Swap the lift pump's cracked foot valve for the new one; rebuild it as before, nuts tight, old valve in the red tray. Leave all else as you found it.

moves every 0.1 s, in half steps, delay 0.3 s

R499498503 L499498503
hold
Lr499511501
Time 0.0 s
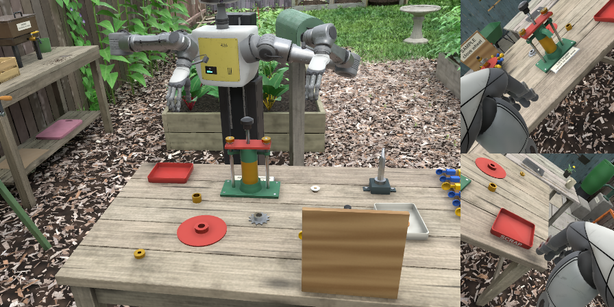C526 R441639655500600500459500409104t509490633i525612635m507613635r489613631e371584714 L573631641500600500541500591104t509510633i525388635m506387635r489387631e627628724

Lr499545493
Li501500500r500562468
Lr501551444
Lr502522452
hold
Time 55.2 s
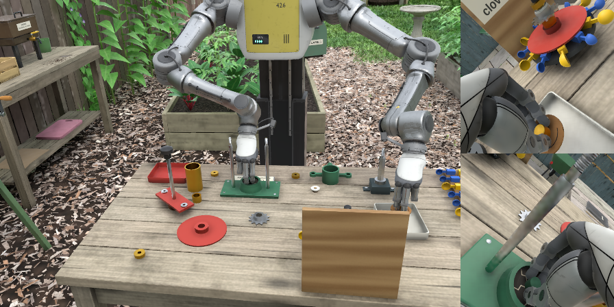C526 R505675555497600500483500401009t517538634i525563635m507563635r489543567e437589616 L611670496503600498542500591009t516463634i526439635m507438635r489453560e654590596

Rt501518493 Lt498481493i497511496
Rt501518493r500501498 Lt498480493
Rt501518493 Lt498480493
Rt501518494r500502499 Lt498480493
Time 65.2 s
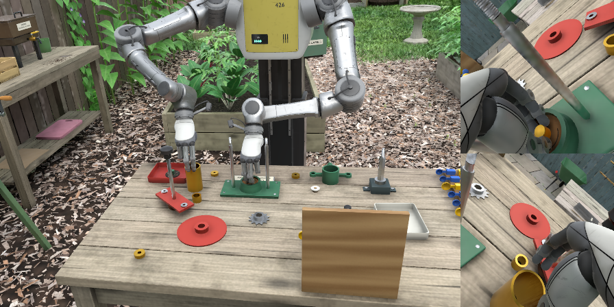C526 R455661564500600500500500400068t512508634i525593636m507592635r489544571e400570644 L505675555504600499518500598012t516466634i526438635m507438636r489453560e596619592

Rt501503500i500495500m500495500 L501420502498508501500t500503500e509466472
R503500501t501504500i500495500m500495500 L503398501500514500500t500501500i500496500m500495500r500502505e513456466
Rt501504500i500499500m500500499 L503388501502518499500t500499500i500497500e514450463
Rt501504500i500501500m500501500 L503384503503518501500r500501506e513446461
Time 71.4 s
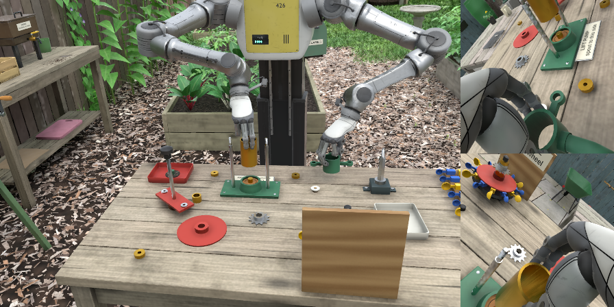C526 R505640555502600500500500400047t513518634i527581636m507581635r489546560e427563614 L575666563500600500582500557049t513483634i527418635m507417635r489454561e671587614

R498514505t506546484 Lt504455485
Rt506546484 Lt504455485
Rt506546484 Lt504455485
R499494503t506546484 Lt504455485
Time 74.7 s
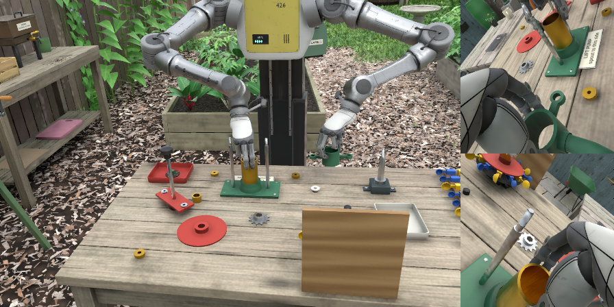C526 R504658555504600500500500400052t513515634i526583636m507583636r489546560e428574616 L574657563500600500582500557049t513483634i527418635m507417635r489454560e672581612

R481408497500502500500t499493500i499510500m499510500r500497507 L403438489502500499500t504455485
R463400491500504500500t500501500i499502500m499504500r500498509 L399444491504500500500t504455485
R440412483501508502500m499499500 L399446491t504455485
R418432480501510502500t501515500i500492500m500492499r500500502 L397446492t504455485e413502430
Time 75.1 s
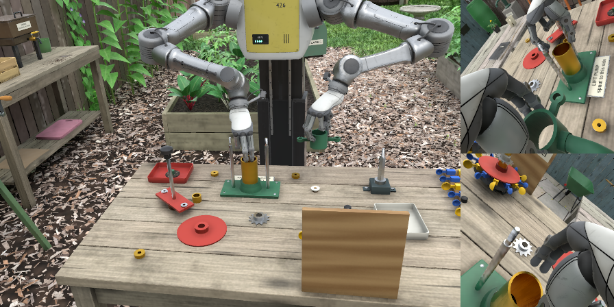C526 R504649555504600499500499400060t512512634i526588636m507588635r489545562e427568615 L561640561499600501582500557049t513483634i527418635m507417635r489454560e666578602

R403452476503510501500t500502500i500499500m500499500r500500501 L398448489501500502500t504455485e409496434
R395464471501512502500t500501500i500498500m500498500r500500501 L398448489503502501500t504455485
R392470470501512502500t500505500i500496500m500497500 L398450489t504455485
R393472472501512502500t502521497i499489499m500489498r500501498 L399450491503500501500t504455485
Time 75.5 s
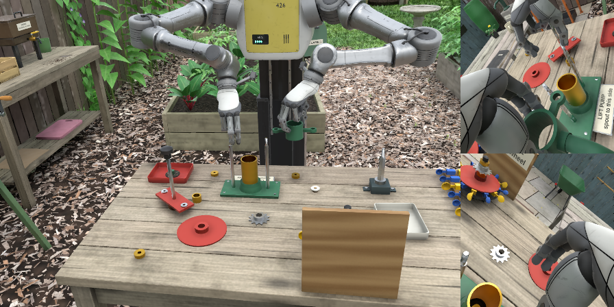C526 R492631551503600499495499400058t513515634i525589636m507589635r489543570e419556619 L540629559499600503582499557049t513483634i527418635m507417635r489454560e649580588

R395472471500512500500t500498500i500499500m500499500r500500501 L406464492t504455485
R396472470499514503500r500500501 L418484493501500502500t504455485i496524494
R399472471499512503500t498488501m500504501 L438518495501500502500t504455485
R404472473499512503500 L463546497t504455485
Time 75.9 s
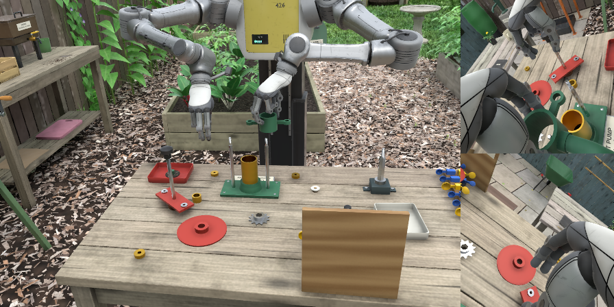C526 R470625545502600500487501401042t514525634i525583635m507583635r489544570e410550628 L519620557499600505582498557049t513483634i527418635m507417635r489454560e628578576

R422486478499510503500 L484554498t504455485
R445504485499508503500 L496544502t504455485
R468520493 L503524503t503455485
R488530497 Lt503455485
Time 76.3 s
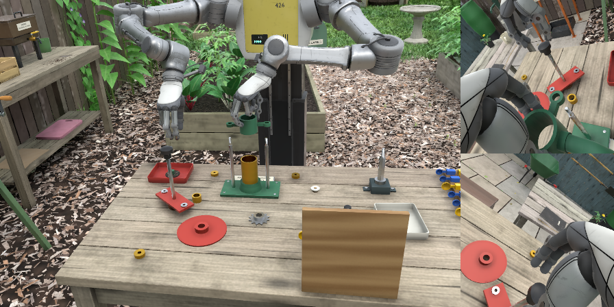C526 R448620538501600500478500402053t513516634i525585636m507586635r489544571e405547634 L505623555499600506582497557049t513483634i525418635m507417635r489454560e615582573

R499526503 Lt503455485
Lt503455485
Lt503455485
Lt503455485
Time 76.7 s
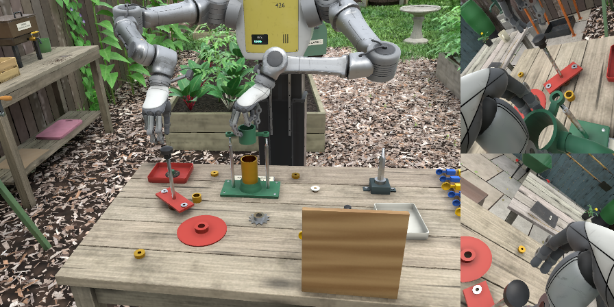C526 R440623536500600500475500403053t513516634i525586636m507586635r489544571e404550635 L504630555499600506582498557049t513483634i525418635m507418635r489454560e614586575

Lt503455485
Lt503455485
R504498500 L503496501t503455485
R507496501 L504496500t503455485
Lt503455485
Lt502455485
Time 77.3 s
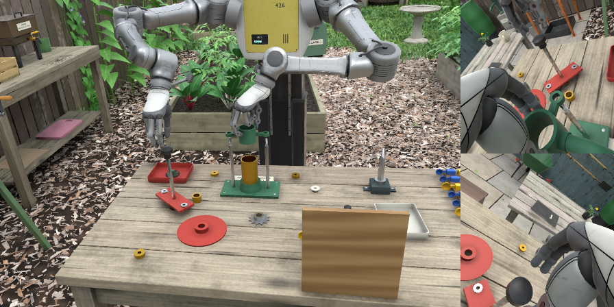C526 R440625536500600500474500403053t513516634i525586636m507586635r489544571e404550635 L504629555498600506582498557049t513483634i525418635m507418635r489454560e614586575

Lt502455485
Lt502455485
R501500502 Lt502455485
R503508503 L502498504502502499500t502455485
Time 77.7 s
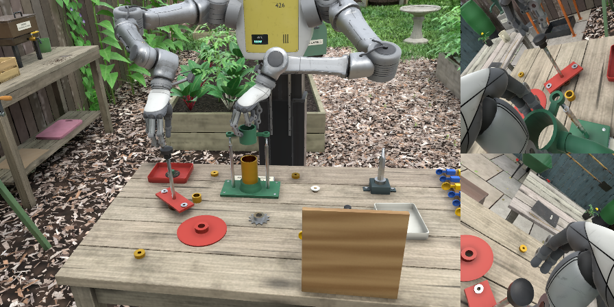C526 R440625536500600500474500403053t513516634i525586636m507586635r489544571e405550634 L504630555498600506582498557049t513483634i525418635m507418635r489454560e615586575

R503518503t500502500i500498500m500499500 L502500504503502501500t502455485
R503530503500502500500t501506500i500495500m500495500 L502506504501502502500t502455485
R503538503i500495500 L503512501t502455485
R502534504t501504500i500495500m500495500 L503520503t502455485
R502524504t501504500i500495500m500495500 L502524504t502455485
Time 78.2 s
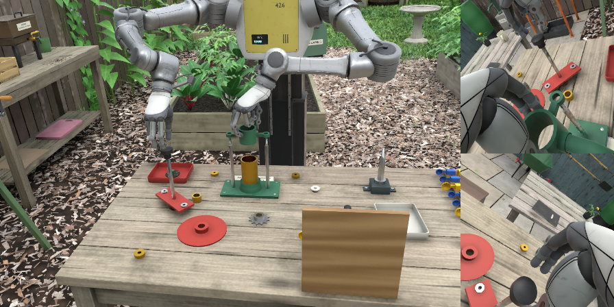C526 R440627536500600500474500403051t513517634i525584636m507585635r489544571e405551634 L504630555498600507583498556049t513483634i525418635m507418635r489454560e615586575

R503510503i500495500m500495500 L502528504t502455485i498524494e495512504
Rt501503500i500494500m500495500 L501528502t502455485e495512504
Rt500499500i500494500m500495500 L503530501t501455485e496516506
Rt500500499i500498500m501500500 L502532504t501455485e494520507
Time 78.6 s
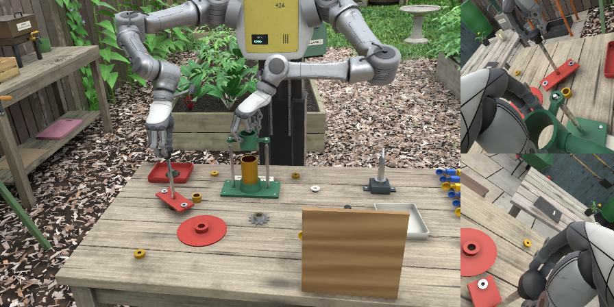C526 R440634536500600500474500404040t514522634i525578636m507579635r489544571e406555633 L504635555498600506583498556049t513483634i525418635m507418635r489454560e615589576

Rt501518496i499492498m500494498r500500498 L502532504t501455485e494518507
Rt504535489i498485495m499487494r500500497 L501526502t501455485
Rt505544482i497478492m499480491r500500497 L502514504t501455485
Rt505542483i497477492r500500497 Lt501455485
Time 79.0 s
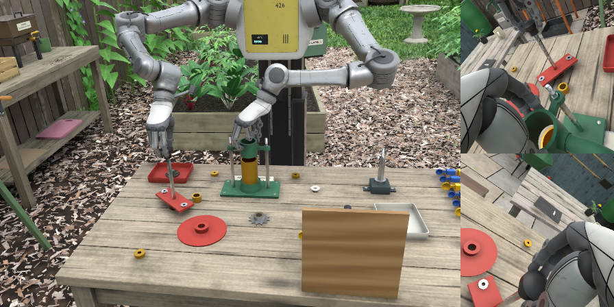C526 R441634536500600500474500404036t514523634i526574636m507575635r489544571e406555633 L504643555498600506583498556049t513483634i526418635m507418635r489454560e615593577

R502488504t505542483i497476492m499480492r500500497 Lt501455485
R501476502t505542483r500500497 Lt501455485
R503458501t505542483r500501497 Lt501455485
R503444503t505542482r500501497 L503496503t501455485
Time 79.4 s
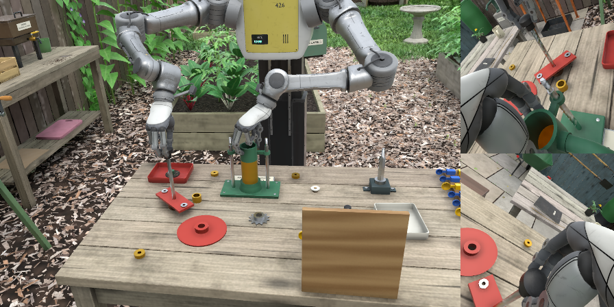C526 R441634536500600500474500404031t515526633i526574636m507574635r489544567e406555633 L504646555498600506583498556049t513483634i526418635m507417635r489454560e615595579

R503440503t505542482r500501497 Lt501455485
R502452504t505542482r500501497 Lt501455485
R503470503t504542482 Lt501455485
Rt504542482r500501499 Lt501455485
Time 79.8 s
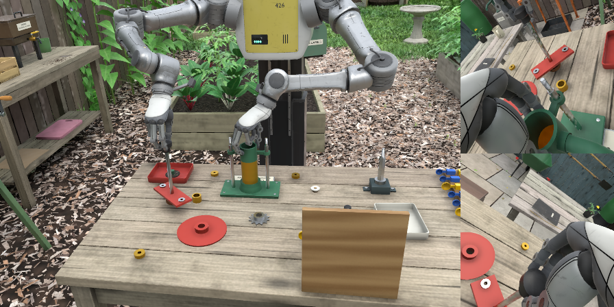C526 R440627536500600500474500404031t515526634i526574636m505573635r489545563e405552634 L504646555498600506583498556049t513483634i526418635m507418635r489454560e615595579

Rt504542482r500501499 Lt501455485
Rt504542482 Lt501455485
R503492503t504542482 Lt501455485
Rt504542482 Lt501455485
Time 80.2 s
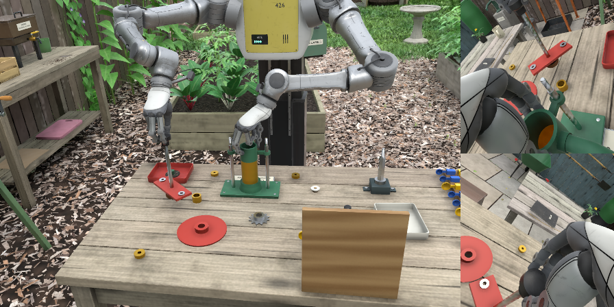C526 R440623536500600500474500404031t515527634i526574636m505573635r489546561e405550635 L504646555498600506583498556049t513483634i526418635m507418635r489454560e615595579

Rt504542482 Lt501455485
Rt504542482 Lt501455485
Rt504542482 Lt501455485
Rt504542482 Lt500455485
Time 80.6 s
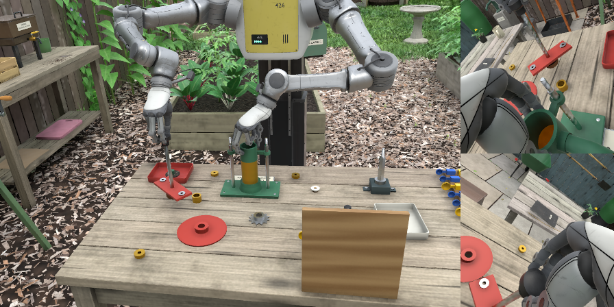C526 R440623536500600500474500404031t515527634i526574636m505573635r489546560e405550634 L504646555498600506583498556049t513483634i526418635m507418635r489454560e615595579

Rt504542482 Lt500455485
Rt503542482 Lt500455485
Rt503542482 Lt500455485
Rt503542482 Lt500455485
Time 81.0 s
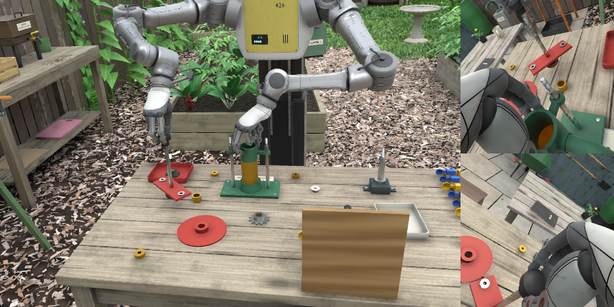C526 R440623536500600500474500404031t515527634i526574636m505573635r489546560e405550634 L504646555498600506583498556049t513483634i526418635m507418635r489454560e615595579

R503486503t503542482 L502498504t499474494i498514497m500513497
R503470503t503542482 Lt500498500i500501500m500501500
R511448506500498500500t503542482 L502496504t500501500i500499500m500499500
R522422510500494500500t503542482 L503496503
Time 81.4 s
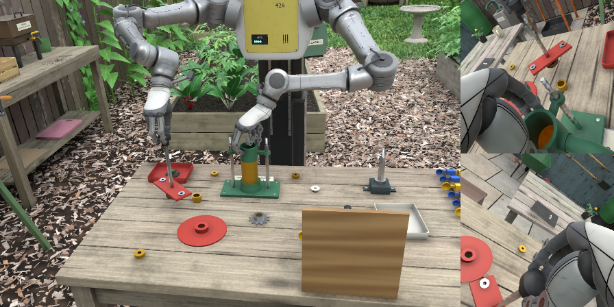C526 R440623536500600500474500404031t515527634i526574636m505573635r489546560e405550634 L504646555498600506583498556049t513483634i526418635m507418635r489454560e615595579

R540406515500488500500t503542482 L503490503t500499500i500499500m500499500
R563404522500480500500t503542482 L503478503t500499500i500499500m500499500
R582414526500474500500t503542482 L510462502t500503500i500495500m500496500
R595426530500470500500t503542482 L521444503499498498500t499506499i500493500m500493500r500502505
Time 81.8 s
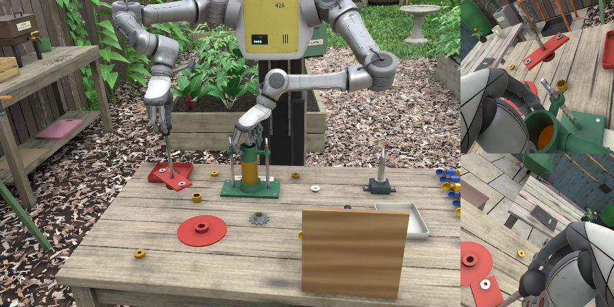C526 R443612537500600500476500403031t515527634i526574636m505573635r489546560e404545635 L504646555498600506583498556054t513486634i526416635m507416635r489454560e615595579

R598434532502468499500t502542482i497475491 L539436504497494499500t499507500i500491500m500491500r500503507
R601436533502468499500t502542482 L564442506497490499500t499504500r500503507
R603434533502468499500t502542482 L587458507497486497500t501494500i499506500m500506500r500501507
R603436533500468500500t502542482 L599476510495484498500t502489500i499512500m500512500
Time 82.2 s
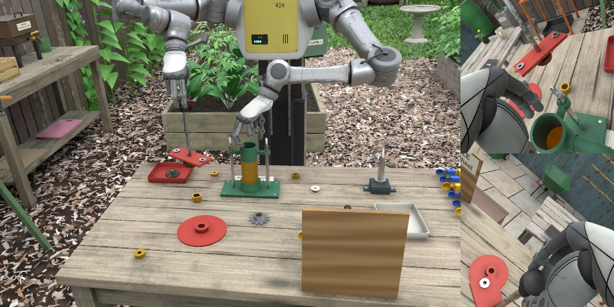C526 R457598541500600500492499400031t515527634i526574636m505573635r489546560e405538635 L506639555498600506583498556061t512489634i526411635m507411635r489454562e617591577

R600436532500468500500t502542482m501480491 L599490510495484498500t502488500i500512500m500512500e582484531
R601436533502468499500t502542482 L594498508497486497500t500497500i500501500m500502499
R595446531502468499500t502542482 L576498507498488496500t501484498i499507499m499507498r500499498
R586466529499472498500t502542482 L553498505499492498500t500501500i500503500m500503500r500499500
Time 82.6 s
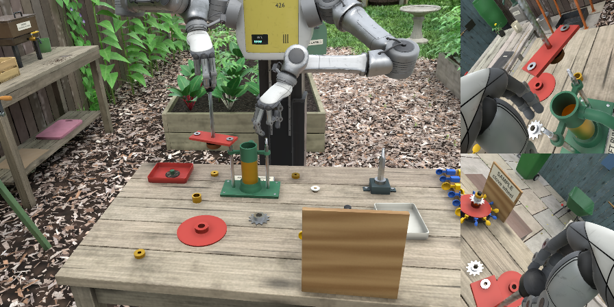C526 R480584548499600500518500402031t515527634i526574636m506573635r489546560e410533631 L524630556499600502576500565053t513485634i525416635m507415636r489457571e631587580

R568500524499478498500t502542482 L530496504499494498500t500500501i500503500
R543534518501484497500t502542482 L512498503t500494500i500503500m500502500r500501500
R523552512502490499500t502542482 Lt502476495i499510498m499510497r500500497
R508546507t502542482 Lt500499500i501500500m500501500r500501500
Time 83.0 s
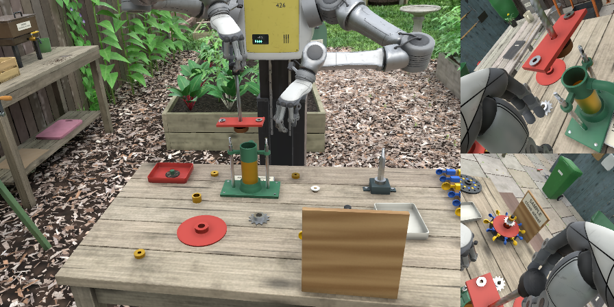C526 R500576553499600500539500408031t515526634i526574636m508574635r489546560e416529625 L539629556499600500571500570040t514477634i525421635m507421635r489456571e644584586

R502526505t502542482 Lt498509501i501496501m500496501r500500501
R498508505t502542482
Rt502542482
Rt503542482
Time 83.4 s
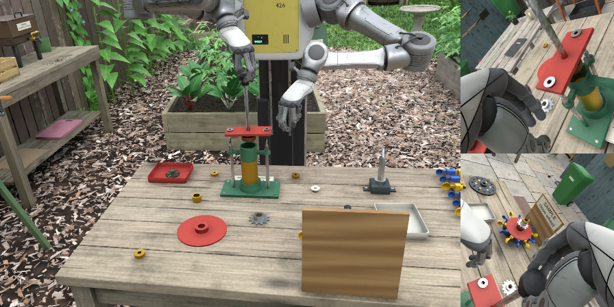C526 R505586555500600501544501410031t515526634i526574636m508574635r489546560e419534622 L539630556500600501570499571027t516468633i525425635m507425634r489457570e646583587

Rt503542482
Rt503542482
Rt503542482
R497494503t503542482 L497498503
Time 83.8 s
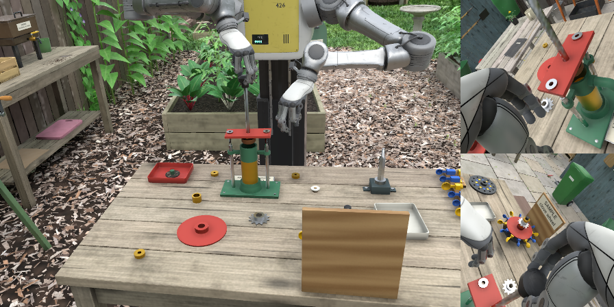C526 R505587555500600501544501410031t515526634i526574636m508574635r489546560e418535622 L540629557500600501570500571039t514477634i526422636m507421635r489457571e646583587

Rt503542482 L495498504
R498494505t503542482 L497498503
Rt503542482
Rt503542482
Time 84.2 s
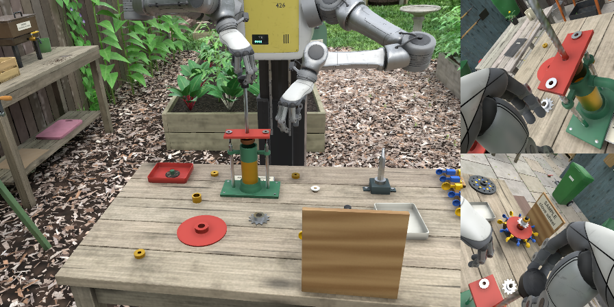C526 R504588555500600501544501410031t515526634i526574636m508574635r489546560e418535622 L539629557500600501570500571039t514477634i526422636m507421635r489457571e646583587

Rt503542482
Rt503542482
Rt503542482
Rt503542482
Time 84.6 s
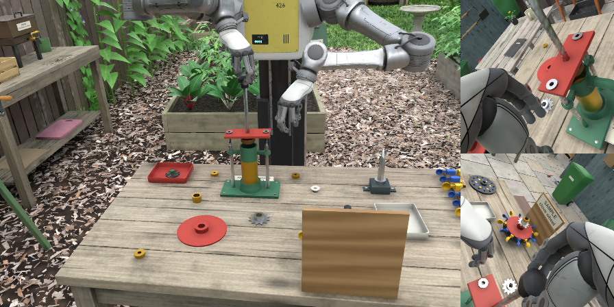C526 R504588555500600501544501410031t515526634i526574636m508574635r489546560e418535622 L539629557500600501570500571039t514477634i526422636m507421635r489457571e645584587

Rt503542482
Rt503542482
Rt503542482
R499500503500502500500t503542482
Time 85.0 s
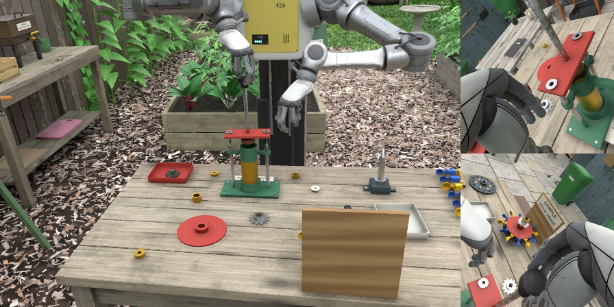C526 R504588555500600501544501410031t515526634i526574636m508574635r489546560e418535622 L539629557500600501570500571039t514477634i526422636m507421635r489457571e645584587

R499506503500506500500t503542482
R500512504t503542482
R500512504t504542482e503504497
R500508504t504542482e503506497
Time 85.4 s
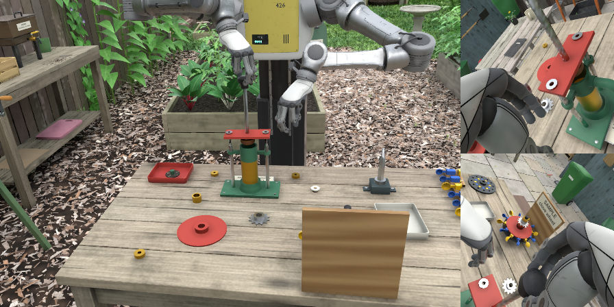C526 R504588555500600501543501410031t515526634i526574636m508574635r489546560e418535622 L539629557500600501570500571039t514477634i526422636m507421635r489457571e645584587

Rt504542482e503504497
Rt504542482
R499492503t504542482
Rt504542482
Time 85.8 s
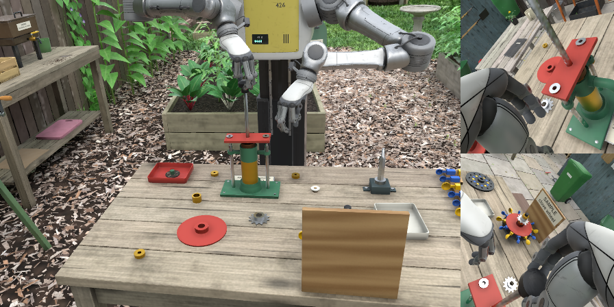C526 R504592555500600501542501409031t515526634i526574636m508574635r489546560e418536621 L539630557500600501570500571039t514477634i526422636m507421635r489457571e645583587

Rt504542482
R502500504t504542482
R502508504t504542482
R502518504t504542482
R499528503t504542482
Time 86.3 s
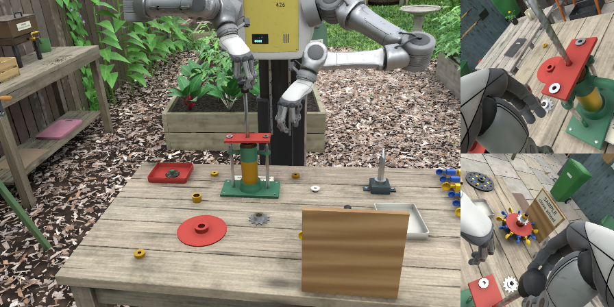C526 R504592555500600501542501409031t515526634i526574636m508574635r489546560e418536621 L539630557500600501570500571039t514477634i526422636m507421635r489457571e645583587

R499538503t504542482
R499546503t504542482
R500562504t504542482
R499576503t504542482
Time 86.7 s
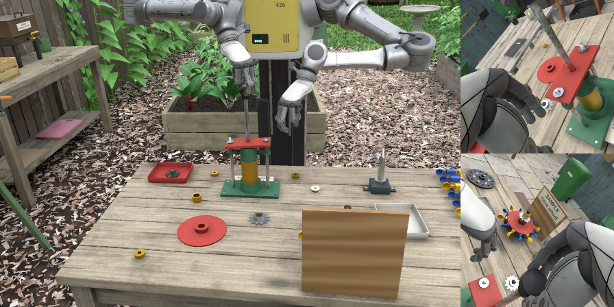C526 R504597555500600501542501409031t515526634i526574636m508574635r489546560e418539621 L539629557500600501570500571039t514477634i526422636m507421635r489457571e645583587

R499578503t504542482
R499570503t504542482
R500554504497500499500t504542482
R500534504t505542482
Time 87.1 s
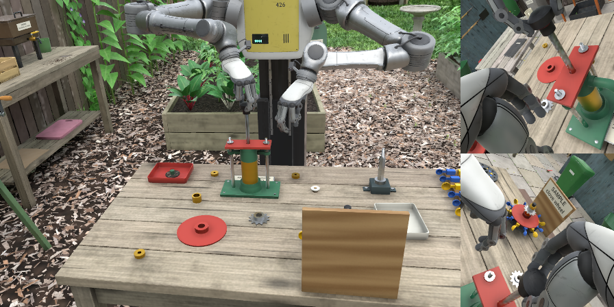C526 R504611555500600501542501409031t515526634i526574636m508574635r489546560e418546620 L539629557500600501570500571039t514477634i526422636m507421635r489457571e645583587

R500514504t505542482
Rt505542482
Rt505542482
Rt505542482
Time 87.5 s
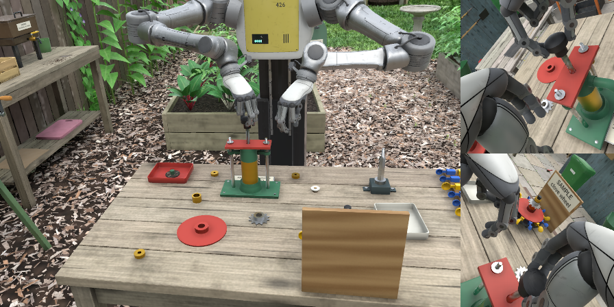C526 R504622555500600500542500409031t515526634i526574636m508574635r489546560e419553619 L539629557500600501570500571039t514477634i526422636m507421635r489457571e645583587

R499498503t503535488i497480494m498484494 L499500503
Rt501514497i499492498m499494498 L501508508
R500496504t500499500i500501500m501500500 L506522517498498501500
Rm501501500 L511542530498496501500
R501494502i500501500 L516562539500494500500
R499482503t500500499m500501500 L519580546500492500500
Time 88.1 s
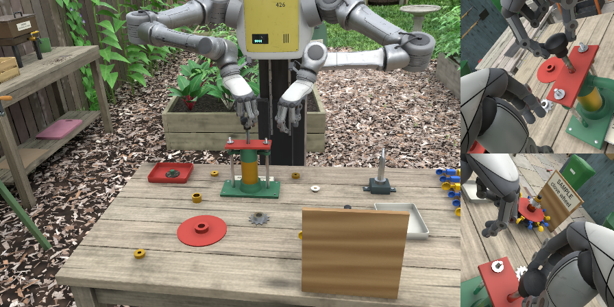C526 R504622555500600500542500409032t514526634i527574636m507574635r489546560e419554620 L539630557500600500570500571039t514477634i526422636m507421635r489457571e645584587

R498468505t500499500i500502500m500502500 L519590551500490500500e509566544
R487452515500502500500t499495500i499506500m500506500r500499503e489468509 L516596545500490500500e505566546
R472444526500504500500t499493500i499509500m500509500r500498506 L512600536499490498500e499566547
R452466544500506500500t499493500i499508500m499509500r500497507 L510596526499492498500e495560546
